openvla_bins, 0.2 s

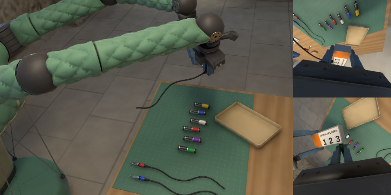R 214 -96 1107, 15 52 84, 54 67 -51, 11. L 201 -145 1190, 31 93 22, 85 -37 37, 48. Camera 920, -6 -78 -62

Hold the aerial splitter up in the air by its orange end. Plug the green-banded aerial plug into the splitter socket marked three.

130 127 128 126 126 127 0 128 128 128 128 128 128 87
